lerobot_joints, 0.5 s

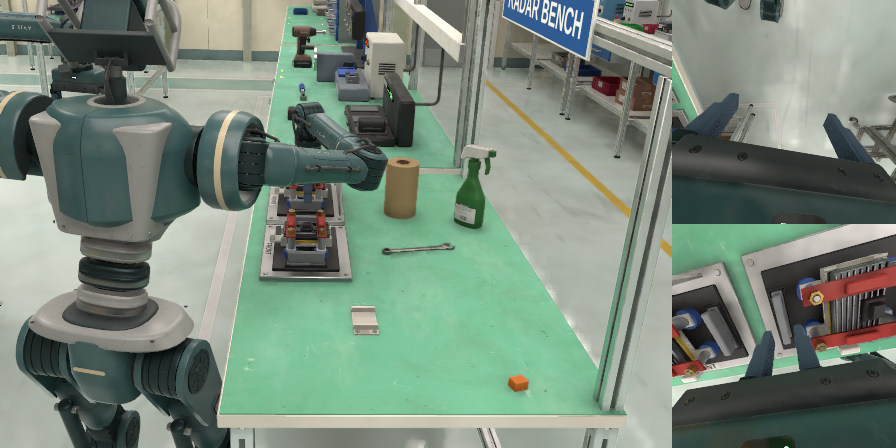R joints 73 39 -69 84 -105 98 116, 531 -226 963, 0 0 -100, -97 -26 0, 26. L joints -15 127 37 123 -51 84 -132, 328 256 1162, 0 0 -100, 0 100 0, 110. Torso joints 428. Base. Camera -1142 -662 1619, 90 19 -39, 22 -97 3
{"right_j1.pos": 72.7, "right_j2.pos": 38.7, "right_j3.pos": -69.2, "right_j4.pos": 83.6, "right_j5.pos": -104.8, "right_j6.pos": 97.9, "right_j7.pos": 116.3, "right_grip.pos": 24, "left_j1.pos": -15.2, "left_j2.pos": 126.9, "left_j3.pos": 37.2, "left_j4.pos": 123.1, "left_j5.pos": -50.9, "left_j6.pos": 84.2, "left_j7.pos": -131.9, "left_grip.pos": 100, "t1.pos": 428.0, "forward.pos": 0.0, "left.pos": 0.0, "turn_left.pos": 0.0}

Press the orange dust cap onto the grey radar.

{"right_j1.pos": 70.0, "right_j2.pos": 54.8, "right_j3.pos": -66.0, "right_j4.pos": 97.5, "right_j5.pos": -100.5, "right_j6.pos": 98.7, "right_j7.pos": 112.1, "right_grip.pos": 24, "left_j1.pos": -15.2, "left_j2.pos": 126.9, "left_j3.pos": 37.2, "left_j4.pos": 123.1, "left_j5.pos": -50.9, "left_j6.pos": 84.2, "left_j7.pos": -131.9, "left_grip.pos": 100, "t1.pos": 428.0, "forward.pos": 0.1, "left.pos": 0.1, "turn_left.pos": 0.0}
